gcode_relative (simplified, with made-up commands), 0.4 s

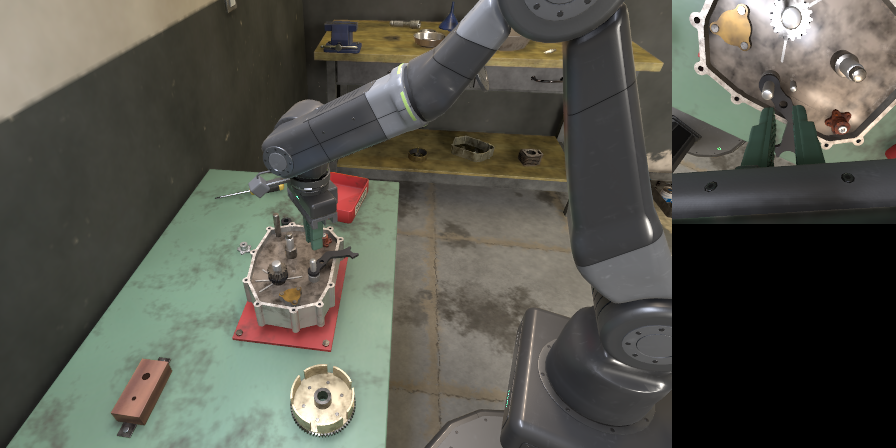R 567 -13 171, 0 0 -100, 80 -60 0, 14. Camera 278 477 676, 34 -69 -64, -90 -43 -1

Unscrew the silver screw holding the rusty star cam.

G91 G1 X8.5 Y-33.3 Z-12.2 A0.2 B-0.4 C-15.3 S14.3
